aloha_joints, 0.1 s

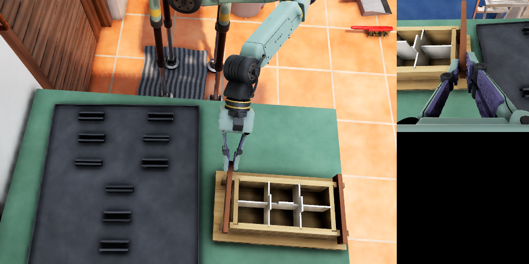R joints -84 108 77 114 100 52 -42, 804 162 152, 78 -2 -63, -3 -100 0, 11. Torso joints 594. Base. Camera 1089 78 1048, -38 -1 -93, -7 100 2
[-1.468, 1.884, 1.348, 1.998, 1.739, 0.903, -0.727, 0.09, 0.594, 0.000, 0.000, 0.000]

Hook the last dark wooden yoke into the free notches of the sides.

[-1.461, 1.881, 1.356, 2.005, 1.780, 0.920, -0.771, 0.00, 0.595, 0.000, 0.000, 0.000]
